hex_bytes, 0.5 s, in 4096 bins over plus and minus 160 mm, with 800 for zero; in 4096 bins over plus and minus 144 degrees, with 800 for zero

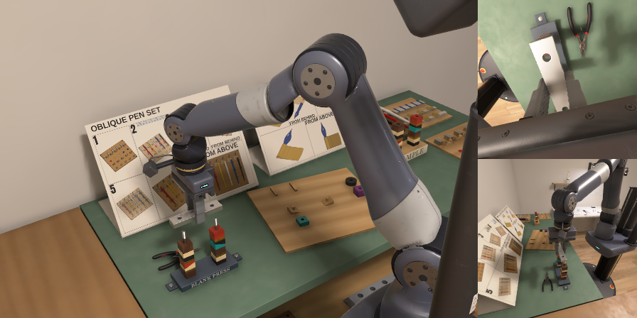R -126 711 937, 0 100 1, -52 0 85, 25. Base. Camera 876, -2 52 85, 100 4 0

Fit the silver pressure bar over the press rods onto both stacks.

7F9773883800800800FF0800800800
